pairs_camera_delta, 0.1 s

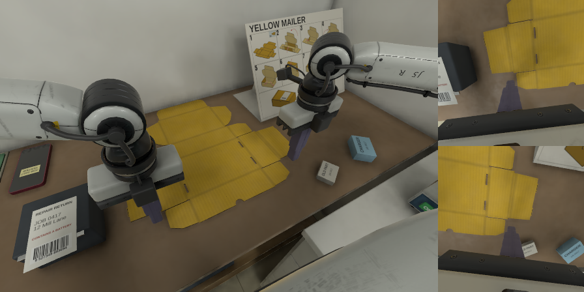R 198 22 521, 5 67 74, 89 -36 26, 0. L -132 144 408, -5 70 71, 89 -29 34, 0. Base. Camera 440, 0 -68 -73

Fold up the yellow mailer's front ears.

R: position x=-1 y=+13 z=+12 rotation rx=+0.1 ry=-0.1 rz=+0.1 | L: position x=+0 y=+12 z=+11 grip=+1 | base forward=+0 left=+0 turn_left=+0.0
